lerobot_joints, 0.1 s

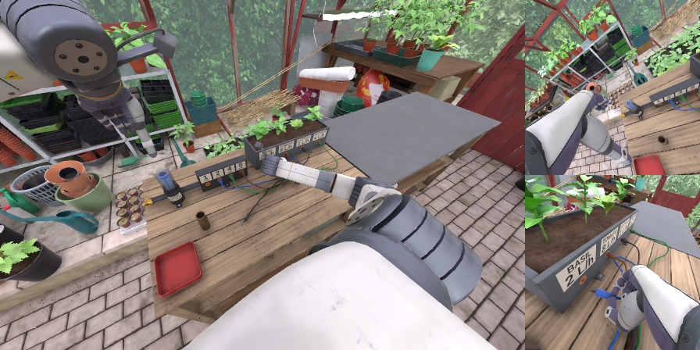R joints 16 52 -30 98 9 -86 128, 536 -473 838, 43 -1 -90, -4 -100 0, 0, tips 18 39 106, 19 56 108, 6 45 63, -10 43 56, -22 42 51. L joints 111 12 -83 97 -105 96 -97, 518 -52 1228, 0 0 -100, -100 0 0, 96, tips 15 12 123, 21 -106 124, 4 -106 125, -13 -107 122, -28 -104 102. Torso joints 742. Base. Camera 111 -50 1453, 52 -43 -74, -63 -77 0
{"right_j1.pos": 16.0, "right_j2.pos": 51.6, "right_j3.pos": -29.9, "right_j4.pos": 98.4, "right_j5.pos": 8.5, "right_j6.pos": -86.2, "right_j7.pos": 128.4, "right_grip.pos": 0, "right_thumb_x.pos": 17.6, "right_thumb_y.pos": 39.1, "right_thumb_z.pos": 106.0, "right_index_x.pos": 18.6, "right_index_y.pos": 56.1, "right_index_z.pos": 107.6, "right_middle_x.pos": 6.3, "right_middle_y.pos": 44.7, "right_middle_z.pos": 62.6, "right_ring_x.pos": -10.3, "right_ring_y.pos": 43.2, "right_ring_z.pos": 55.9, "right_little_x.pos": -22.0, "right_little_y.pos": 42.2, "right_little_z.pos": 50.8, "left_j1.pos": 111.4, "left_j2.pos": 12.2, "left_j3.pos": -82.7, "left_j4.pos": 96.8, "left_j5.pos": -104.8, "left_j6.pos": 95.5, "left_j7.pos": -97.2, "left_grip.pos": 100, "left_thumb_x.pos": 15.0, "left_thumb_y.pos": 12.0, "left_thumb_z.pos": 123.1, "left_index_x.pos": 21.1, "left_index_y.pos": -105.7, "left_index_z.pos": 124.2, "left_middle_x.pos": 4.0, "left_middle_y.pos": -106.2, "left_middle_z.pos": 125.3, "left_ring_x.pos": -12.6, "left_ring_y.pos": -106.9, "left_ring_z.pos": 121.5, "left_little_x.pos": -28.2, "left_little_y.pos": -104.4, "left_little_z.pos": 102.2, "t1.pos": 741.8, "forward.pos": 0.0, "left.pos": 0.0, "turn_left.pos": 0.0}

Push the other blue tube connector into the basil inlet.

{"right_j1.pos": 20.6, "right_j2.pos": 45.5, "right_j3.pos": -30.1, "right_j4.pos": 92.2, "right_j5.pos": 5.4, "right_j6.pos": -93.0, "right_j7.pos": 132.0, "right_grip.pos": 0, "right_thumb_x.pos": 18.5, "right_thumb_y.pos": 42.9, "right_thumb_z.pos": 104.2, "right_index_x.pos": 19.3, "right_index_y.pos": 52.0, "right_index_z.pos": 105.6, "right_middle_x.pos": 6.3, "right_middle_y.pos": 44.7, "right_middle_z.pos": 62.6, "right_ring_x.pos": -10.5, "right_ring_y.pos": 43.5, "right_ring_z.pos": 55.8, "right_little_x.pos": -21.6, "right_little_y.pos": 42.1, "right_little_z.pos": 50.8, "left_j1.pos": 111.4, "left_j2.pos": 12.2, "left_j3.pos": -82.7, "left_j4.pos": 96.8, "left_j5.pos": -104.8, "left_j6.pos": 95.5, "left_j7.pos": -97.2, "left_grip.pos": 100, "left_thumb_x.pos": 15.0, "left_thumb_y.pos": 12.0, "left_thumb_z.pos": 123.1, "left_index_x.pos": 21.1, "left_index_y.pos": -105.7, "left_index_z.pos": 124.2, "left_middle_x.pos": 4.0, "left_middle_y.pos": -106.2, "left_middle_z.pos": 125.3, "left_ring_x.pos": -12.6, "left_ring_y.pos": -106.9, "left_ring_z.pos": 121.5, "left_little_x.pos": -28.2, "left_little_y.pos": -104.4, "left_little_z.pos": 102.2, "t1.pos": 741.8, "forward.pos": 0.0, "left.pos": 0.0, "turn_left.pos": 0.0}
